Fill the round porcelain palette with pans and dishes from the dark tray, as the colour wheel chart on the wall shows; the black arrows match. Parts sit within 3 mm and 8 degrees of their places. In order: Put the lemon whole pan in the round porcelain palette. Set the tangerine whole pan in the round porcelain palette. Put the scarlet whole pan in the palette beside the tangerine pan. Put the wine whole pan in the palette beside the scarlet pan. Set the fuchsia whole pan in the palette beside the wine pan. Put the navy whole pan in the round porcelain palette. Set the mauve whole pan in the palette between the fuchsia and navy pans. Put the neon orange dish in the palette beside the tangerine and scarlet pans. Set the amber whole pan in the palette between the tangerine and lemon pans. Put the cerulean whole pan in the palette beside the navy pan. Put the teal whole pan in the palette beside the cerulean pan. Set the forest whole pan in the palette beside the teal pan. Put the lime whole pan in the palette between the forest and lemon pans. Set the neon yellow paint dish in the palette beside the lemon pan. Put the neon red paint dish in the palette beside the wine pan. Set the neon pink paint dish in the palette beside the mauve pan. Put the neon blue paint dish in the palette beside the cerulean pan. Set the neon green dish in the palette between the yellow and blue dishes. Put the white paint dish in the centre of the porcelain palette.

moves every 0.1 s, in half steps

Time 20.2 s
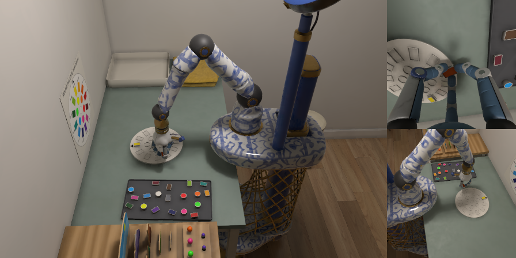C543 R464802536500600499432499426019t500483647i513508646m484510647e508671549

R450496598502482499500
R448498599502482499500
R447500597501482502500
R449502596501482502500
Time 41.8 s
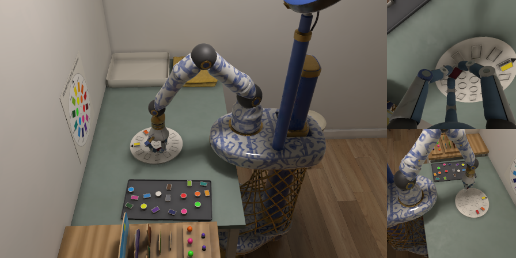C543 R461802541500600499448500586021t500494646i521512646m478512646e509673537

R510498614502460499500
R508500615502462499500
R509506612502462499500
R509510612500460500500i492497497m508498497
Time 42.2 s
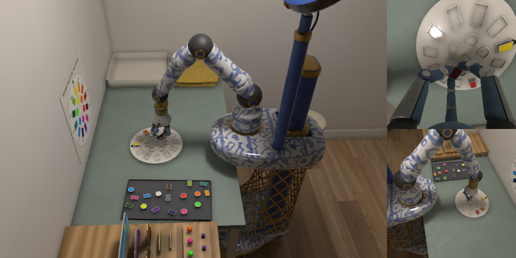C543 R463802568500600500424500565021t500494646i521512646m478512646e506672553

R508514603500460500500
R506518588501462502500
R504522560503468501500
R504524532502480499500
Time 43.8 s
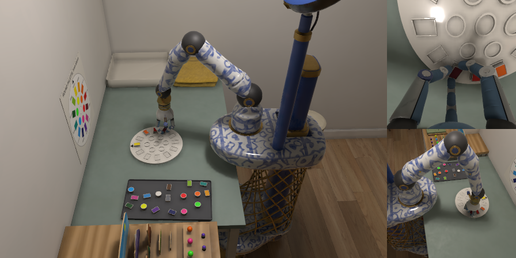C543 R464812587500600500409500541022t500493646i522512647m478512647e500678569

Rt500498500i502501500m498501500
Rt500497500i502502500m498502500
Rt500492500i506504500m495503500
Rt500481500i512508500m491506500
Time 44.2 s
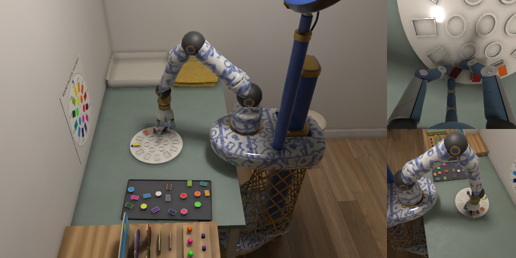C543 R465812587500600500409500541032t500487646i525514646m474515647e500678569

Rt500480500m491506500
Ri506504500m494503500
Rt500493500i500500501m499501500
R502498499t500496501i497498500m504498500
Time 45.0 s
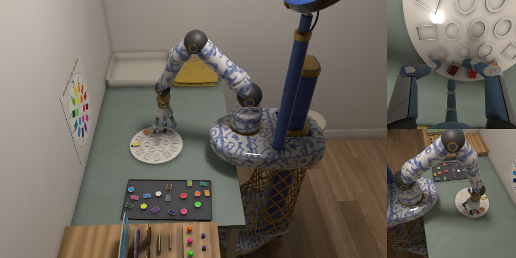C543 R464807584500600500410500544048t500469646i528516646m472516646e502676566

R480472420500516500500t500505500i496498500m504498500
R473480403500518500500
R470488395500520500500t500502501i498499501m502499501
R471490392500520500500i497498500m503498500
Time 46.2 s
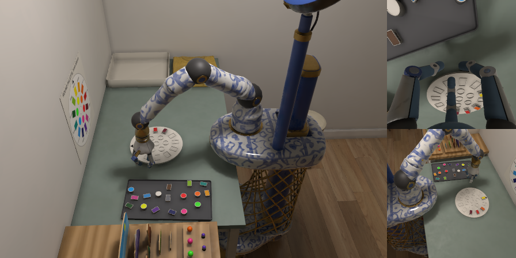C543 R445802518500600501436500577034t500475647i521512646m478512647e504683525

R472504394498520501500
R472508394498518501500
R470512395498518501500e496556445
R472514398498518501500e496560449
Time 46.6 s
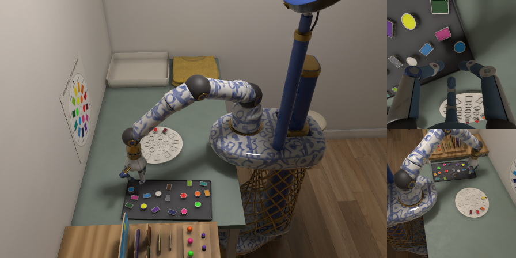C543 R438804496500600501447500585034t500475647i521512646m478513647e504693513

R476514413498518501500
R481516430498518501500
R488518454498514501500
R492516474498510501500
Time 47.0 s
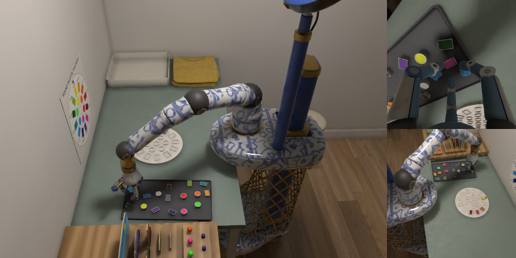C543 R435808483500600500458500591034t500475647i521512646m478513647e502705507

R497510490
hold
hold
hold
hold
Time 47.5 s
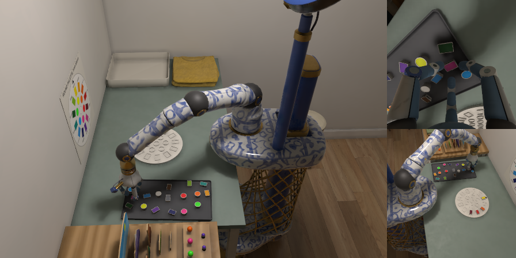C543 R435809482500600500459500591034t500475647i521512646m478513647e502706506

hold
R499512503
R498526504
R497528502
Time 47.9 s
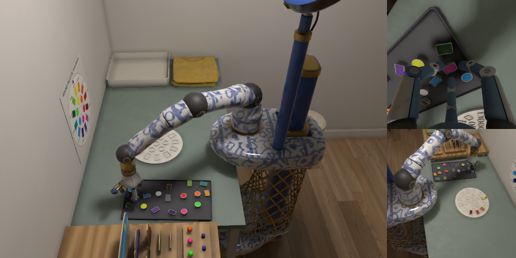C543 R434812483500600500459500591034t500475647i521512646m478513647e501708506

R498520501t500503500i498499500m503498500
R500510500t500506500i496498500m505497500
R501506502
Rt500506500i496498500m505497500
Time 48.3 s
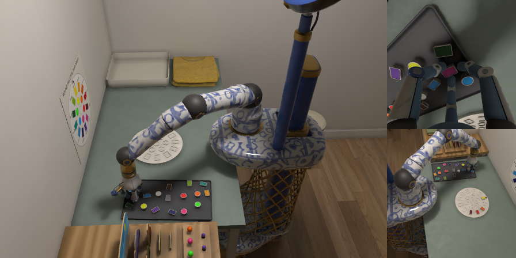C543 R434814483500600500459500591026t500480647i519511647m482510647e500710506

Rt500506500i496497500m505497500
Rt500501500i496497500m501500500
Ri496497500
Rt500503499i499500500m503498499
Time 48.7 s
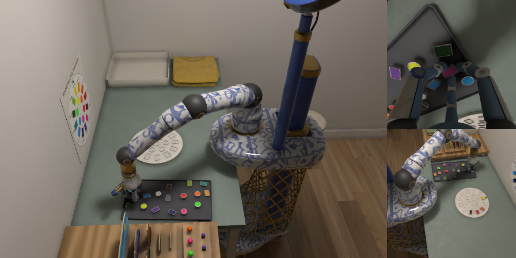C543 R434814483500600500459500591022t500481647i515508647m483511647e500709506

Rt500507498i496498498m508495497
hold
hold
R500488500i496498498m506494497
R502476503
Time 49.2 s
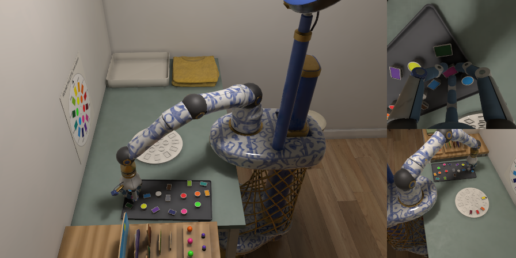C543 R434814483500600500459500591020t500483647i515509647m484511647e501709506

R509464520500494500500t500506497i495497497
R515458542500486500500m507494496
R525464569500482500500
R531472588502480499500
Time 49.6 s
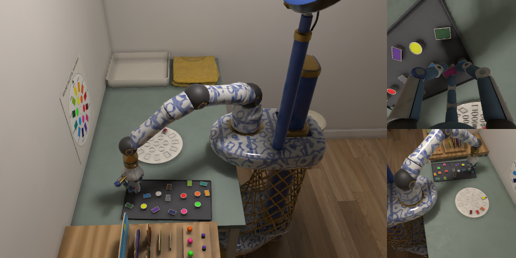C543 R436807489499600499453500588019t500483647i514508646m484510647e503698510

R537480598502480499500t500507497i495497498m507493496
R537484601502480499500m508493496
R538488603502480499500
R538490603502480499500i494497497
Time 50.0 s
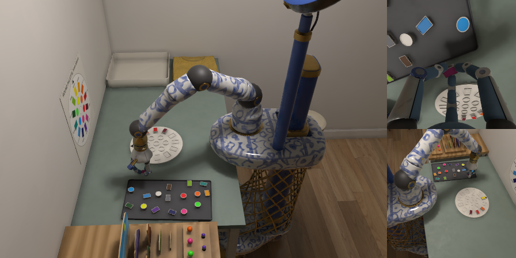C543 R445803512499600500439500579019t500483647i515508646m484510647e506685520

R537492601502480499500
R537494601502480499500
R537496601502480499500
R538498603501480497500
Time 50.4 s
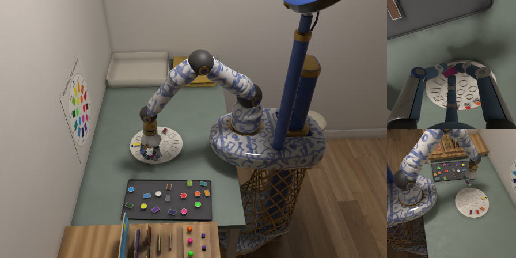C543 R452802530499600500429500571019t500483647i514508646m484510647e507677533

R538498603501480497500
R537500601502480499500
R537502601502480499500
R537506601502480499500
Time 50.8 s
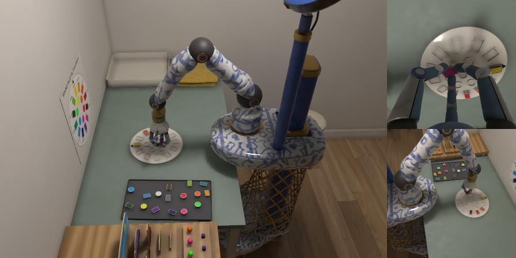C543 R462802554500600500418500558019t500483647i514508646m484510647e507672546

R537508601502480499500
R535510598500480500500
R531516583500480500500
R524520567502480499500
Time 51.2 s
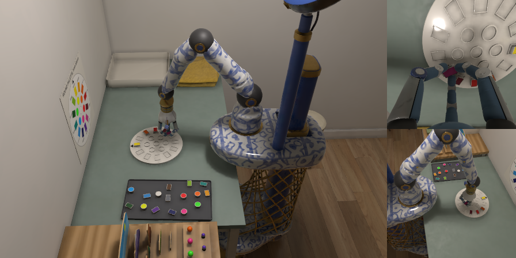C543 R469804574500600499411500545019t500483647i514508646m484510647e507671560

R514522540502486499500
R507520517502492499500i495497498m508492496
R503514505
hold
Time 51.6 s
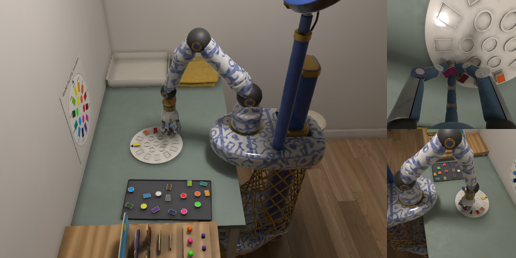C543 R471808580500600500408500538019t500483647i514508646m484510647e505673565

hold
hold
R500510500
R502520499
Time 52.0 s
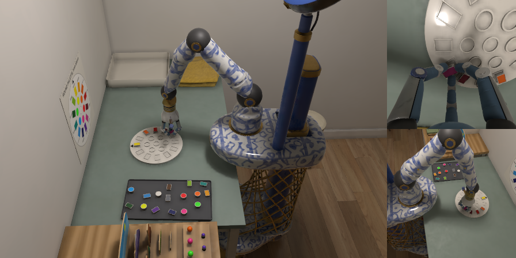C543 R471809580501600500408500538019t500483647i514508646m484510647e504673565

R500518500
R502512499t500505498i497498499m506494497
R499508498t500502499i499499499m502498499
Rt500499500i501500500m499500500
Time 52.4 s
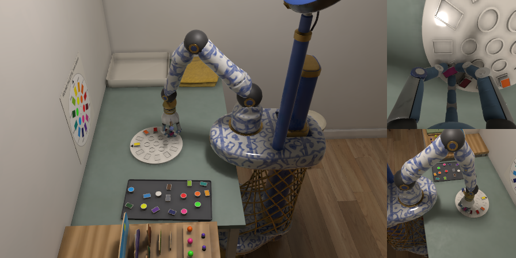C543 R471812580500600500408500538019t500483647i515509646m484510647e502675565

R500504500t500499500i501501500m499501500
Rt500498500i501501500m498501500
Rt500498500i502501500m497502501
Rt500494500i505503500m494503501
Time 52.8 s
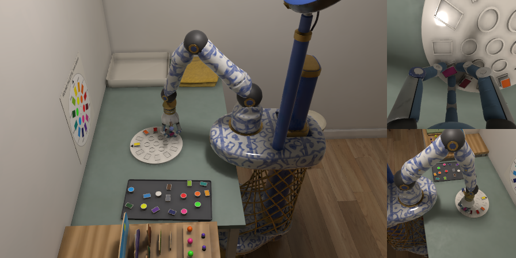C543 R471812580500600501408500538023t500480647i516509646m484510646e502675565

Rt500493499m492504501
Rt500495499
Rt500499499i502501500m492504501
Rt500501500m499500500
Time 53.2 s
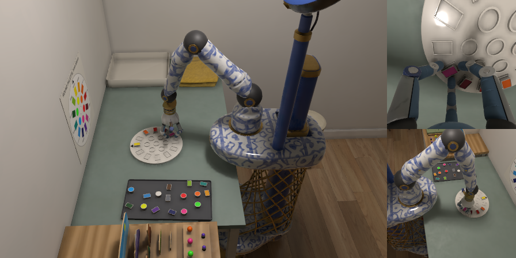C543 R471813580500600501408500538036t500474646i521512646m476514647e502676565

Rm502499499
hold
hold
hold
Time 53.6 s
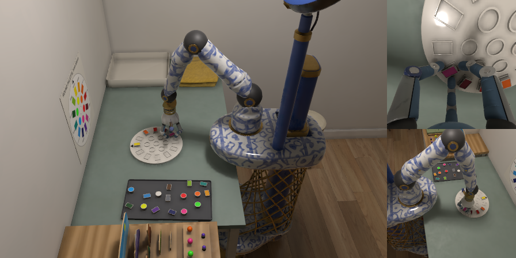C543 R471812580500600500408500538034t500475647i521512646m478513646e502676566

R500486500
R500474496
R503464473500504500500
R506464446500510500500t500497500i503502500m498501500
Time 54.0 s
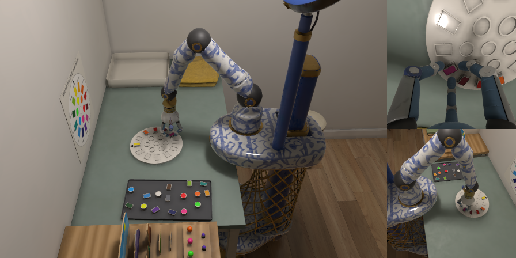C543 R472807576500600500408500540034t500475647i521512646m478513646e505672563

R505470416500514500500t500494500i506504500m495503500
R508480397500514500500t500494500
R508486388498514501500
R508490385498514501500
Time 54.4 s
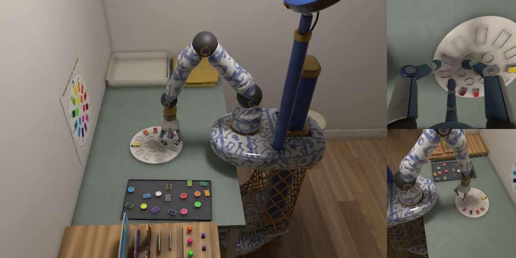C543 R473803554500600500413499550046t500469647i527516646m473515646e511668549

R508492388499514498500
R507494386499514498500
R509496387498514501500
R509498387498514501500e526510428
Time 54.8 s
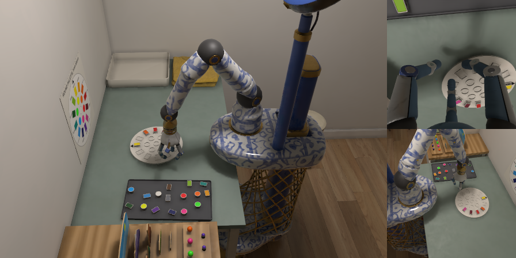C543 R474802530500600500419499558047t500469647i527516646m473516646e516669535

R509500387498514501500e524514429
R508502385499514498500
R507502386497514499500
R507504386498514501500
